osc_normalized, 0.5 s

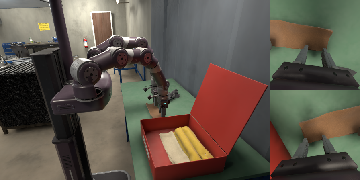R 480 67 37, -1 0 -100, 1 100 0, 49. L 476 239 35, -1 0 -100, 1 100 0, 48. Base. Camera 195 -830 631, 10 91 -40, 99 -13 -4

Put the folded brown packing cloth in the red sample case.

[-0.081, -0.043, 0.041, 0.000, 0.000, 0.000, -0.56, -0.089, 0.037, 0.044, 0.000, 0.000, 0.000, -0.57, 0.000, 0.000, 0.000]
